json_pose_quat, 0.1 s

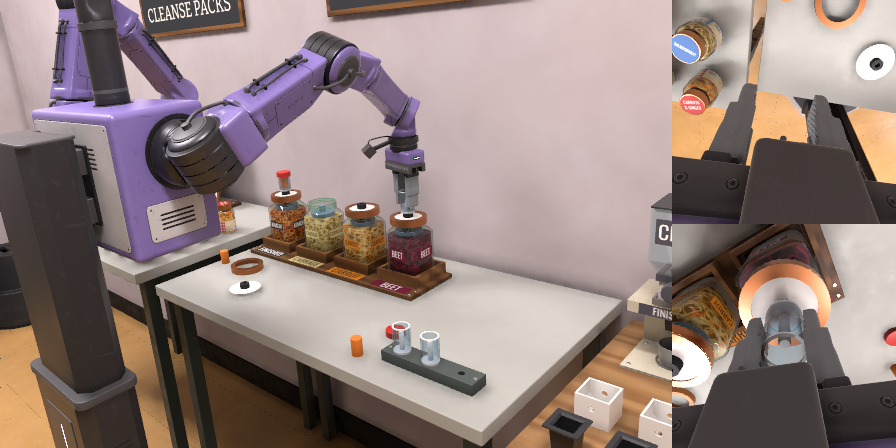R 633 -182 197, 1 0 -100, -29 -96 0, 33. L 378 331 262, 0 0 -100, 0 -100 0, 46. Base. Camera -442 -1056 593, 66 69 -30, 70 -71 -9
{"right": {"position": [0.633, -0.182, 0.197], "rotation": [0.001, -0.990, 0.144, -0.003], "gripper": 0.033}, "left": {"position": [0.378, 0.331, 0.262], "rotation": [0.001, 1.000, 0.000, -0.001], "gripper": 0.046}, "base": [0.000, 0.000, 0.000]}

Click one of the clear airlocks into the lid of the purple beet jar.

{"right": {"rotation": [0.002, -0.990, 0.143, 0.000], "gripper": 0.045}, "left": {"position": [0.380, 0.330, 0.262]}}
